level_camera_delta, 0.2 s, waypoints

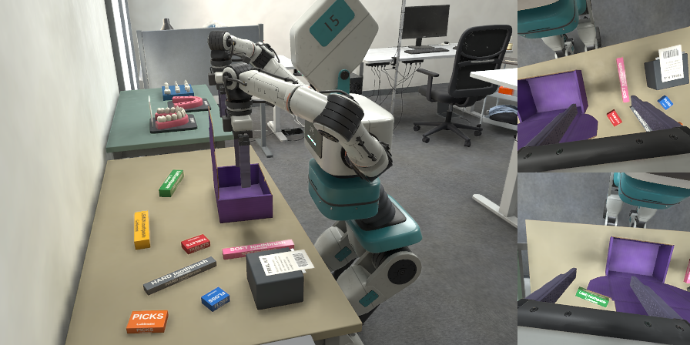R -128 436 1419, 0 100 0, 15 0 -99, 128. L -57 478 1073, 0 100 0, 15 0 -99, 128. Base. Camera 1482, -1 41 91, 100 3 0

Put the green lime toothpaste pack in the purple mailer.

R500502503500501500500 L499501496500500501500 B499500500
